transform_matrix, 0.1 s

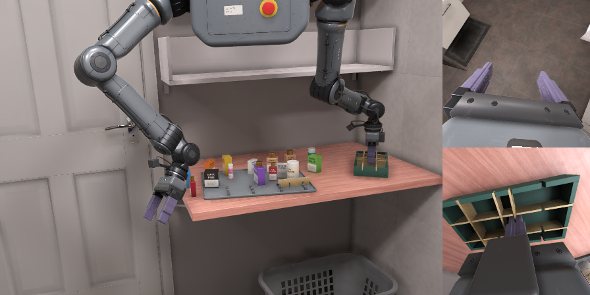R 425 -440 41, 0 0 -100, -98 20 0, 2. L -204 270 53, -59 33 -74, 70 67 -26, 94. Base. Camera -1236 -111 536, 95 17 -25, 16 -99 -4
right matrix: -0.195 -0.981 -0.002 0.425 -0.981 0.195 -0.002 -0.440 0.003 0.002 -1.000 0.041; gripper: 0.002
left matrix: -0.408 0.698 -0.588 -0.204 0.665 0.668 0.332 0.270 0.625 -0.256 -0.738 0.053; gripper: 0.094
base: 0.000 0.000 0.000

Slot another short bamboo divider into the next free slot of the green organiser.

right matrix: -0.195 -0.981 -0.003 0.424 -0.981 0.195 -0.002 -0.440 0.003 0.003 -1.000 0.036; gripper: 0.017
left matrix: -0.408 0.698 -0.588 -0.204 0.665 0.669 0.332 0.271 0.625 -0.256 -0.737 0.053
